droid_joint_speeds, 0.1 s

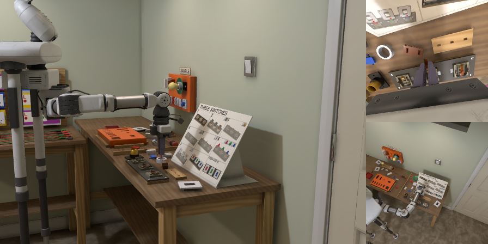R joints 73 99 -88 94 -81 91 2, 727 -232 933, 0 0 -100, 32 -95 1, 7. Torso joints 608. Base. Camera 688 -1881 1348, 8 98 -17, 100 -8 1

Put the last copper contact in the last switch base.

[0.33, -0.04, 0.18, 0.83, 0.01, 0.04, 0.53, 0.96, 0.002, 0.000, 0.000, 0.00]
